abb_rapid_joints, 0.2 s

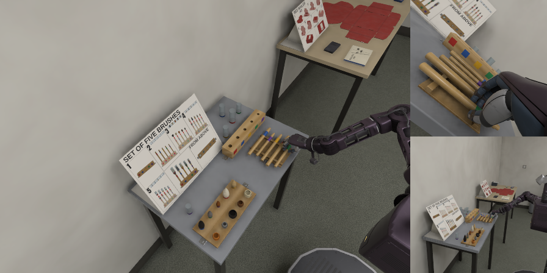R joints 91 60 -117 117 12 -46 91, 541 -192 25, 34 5 -94, 93 13 34, 11, tips 12 28 105, 20 51 105, 5 51 106, -8 34 55, -18 33 50. Torso joints 526. Base. Camera 212 546 1058, 49 -40 -77, -69 -72 -7
MoveAbsJ [91.0,59.8,-116.7,117.1,12.2,-46.0,91.4], vmax, fine, tool0;
g_MoveTo 10.6;
Set_thumb [12.2,27.6,104.8];
Set_index [20.3,51.1,105.4];
Set_middle [5.3,50.7,106.0];
Set_ring [-8.4,33.9,55.5];
Set_little [-18.1,32.8,50.4];
Set_torso [525.6];
Set_base [0.0,0.0,0.0];

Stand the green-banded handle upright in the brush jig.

g_MoveTo 0.0;
Set_thumb [12.7,29.2,104.6];
Set_index [20.2,47.3,105.3];
Set_middle [5.2,48.2,105.1];
Set_little [-17.9,32.8,50.5];
